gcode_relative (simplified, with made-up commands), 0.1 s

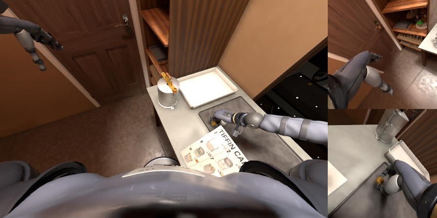R 386 -317 852, 0 1 -100, 77 64 1, 11, tips 15 28 124, 16 64 125, 6 44 63, -10 42 57, -21 41 52. L 480 401 1242, 0 0 -100, -100 0 0, 96, tips 15 12 123, 21 -106 124, 4 -106 125, -13 -107 122, -28 -104 102. Base. Camera 118 -1 1483, 51 0 -86, 0 -100 0

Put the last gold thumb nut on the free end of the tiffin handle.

T1 G91 G1 X0.9 Y1.8 Z23.6 A0.0 B0.0 C0.0 S0.0
T1 M100 (ring) -0.3 1.2 -0.5
